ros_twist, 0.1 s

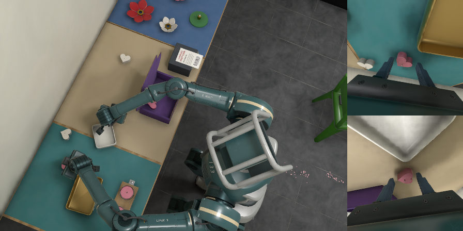R 576 -86 33, 0 -44 -90, 100 2 0, 58. L 669 215 34, 44 -1 -90, -1 100 -1, 60. Base. Camera 247 404 1618, 5 -34 -94, -93 -37 8

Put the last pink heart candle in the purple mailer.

right_twist: {linear: {x: -0.001, y: -0.022, z: -0.041}, angular: {x: 0.00, y: 0.00, z: 0.00}}
right_gripper: {position: 0.055}
left_twist: {linear: {x: 0.019, y: 0.000, z: -0.040}, angular: {x: 0.00, y: 0.00, z: 0.00}}
left_gripper: {position: 0.057}
cmd_vel: {linear: {x: 0.000, y: 0.000}, angular: {z: 0.00}}
